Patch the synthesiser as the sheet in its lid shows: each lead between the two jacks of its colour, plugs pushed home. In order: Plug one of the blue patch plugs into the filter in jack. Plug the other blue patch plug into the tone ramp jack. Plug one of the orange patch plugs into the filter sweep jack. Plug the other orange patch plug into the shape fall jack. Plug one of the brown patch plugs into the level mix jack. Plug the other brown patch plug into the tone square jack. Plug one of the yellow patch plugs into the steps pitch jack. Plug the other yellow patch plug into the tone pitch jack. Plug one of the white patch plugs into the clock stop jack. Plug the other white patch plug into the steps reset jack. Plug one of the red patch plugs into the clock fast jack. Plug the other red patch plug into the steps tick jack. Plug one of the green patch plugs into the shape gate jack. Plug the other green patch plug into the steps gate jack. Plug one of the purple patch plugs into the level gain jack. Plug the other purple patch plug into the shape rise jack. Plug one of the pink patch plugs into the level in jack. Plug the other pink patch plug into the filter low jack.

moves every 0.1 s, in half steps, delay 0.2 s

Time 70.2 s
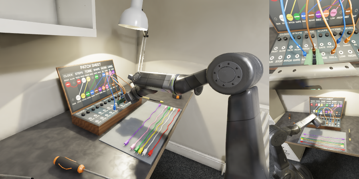C519 R480585438432561540550500586010e562514338

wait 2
R500506498502500502500
R500512498
R500516498
R500514498
R500514500498500498500
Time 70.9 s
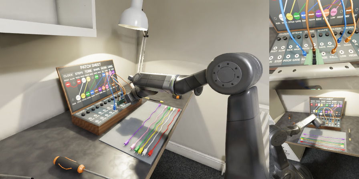C519 R480586438431561540550500586010e562514339

R500508500
hold
hold
R500516500498500498500
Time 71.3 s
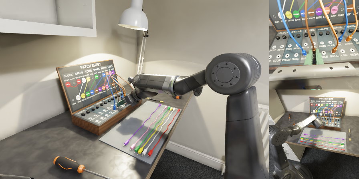C519 R480588438431561540550500586010e562515339

R500528500497500495500
R498534500
R498538502495500493500
R498532502
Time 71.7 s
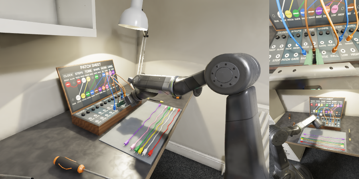C519 R480589438431561540550500586010e561515340

hold
hold
R498534502
R498536502
R498538502494500491500
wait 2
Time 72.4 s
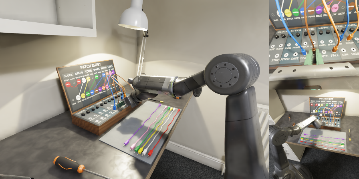C519 R480590438431561540550500586010e561515340

R500520500497500495500
R500506500498500498510
R500502500498500498507
hold
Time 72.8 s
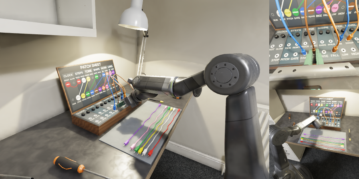C519 R480590438432561540550500586010e561515340

hold
hold
R502496498500500500500
R505494495
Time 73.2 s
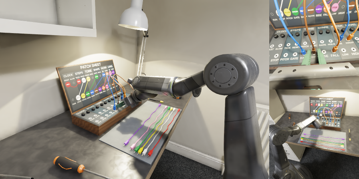C519 R480590438432562540550500586019e561515340

R521480486
R540464473498502500500
R557458456486510497500
R562466441471520492500
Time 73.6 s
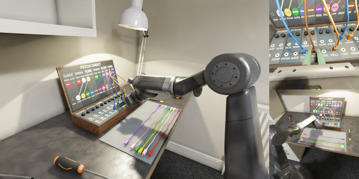C519 R481589437432562540550500586017e563514338

R553482435458528488500
R541500437450532486500
R534508439448534486500
R532508439448536486500
